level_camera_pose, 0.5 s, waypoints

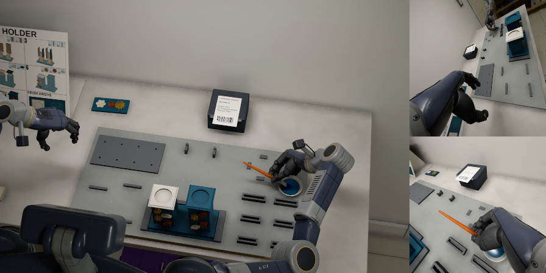R 178 1551 969, -64 72 -27, -7 29 95, 3, tips 16 37 124, 24 55 126, 6 54 124, -10 42 57, -20 38 53. L -425 1399 992, 0 100 1, -91 0 -42, 60, tips 14 -9 124, 24 -84 125, 6 -84 125, -10 -40 66, -21 -39 60. Base. Camera 1621, -1 81 58, 100 2 0
R544888492436572473493529595003t500500500i500500500m500500500r500500500l500500500 L394850498500600501409500458060t500500500i500500500m500500500r500500500l500500500 B500500500

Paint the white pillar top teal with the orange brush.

R544883492436572473493529595000t506541476i494478490m499482490r500500499l501500501 Lr500499499
